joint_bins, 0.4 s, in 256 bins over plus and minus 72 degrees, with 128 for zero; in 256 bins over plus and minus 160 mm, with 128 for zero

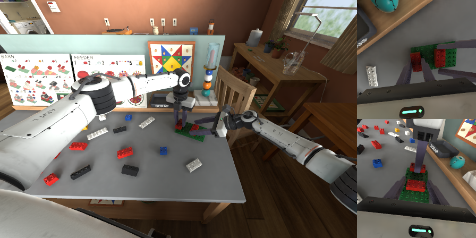R joints 66 17 -82 55 -54 46 -73, 592 73 36, 10 83 -54, 99 -12 0, 73. L joints 84 18 -93 54 89 -83 29, 601 155 35, 0 0 -100, -12 -99 0, 30. Torso joints 320. Base. Head 17 44. Camera 149 24 513, 69 21 -69, 30 -95 0

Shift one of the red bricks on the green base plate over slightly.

128 128 128 128 128 128 128 146 128 127 127 127 129 129 128 0 127 128 128 128 128 128
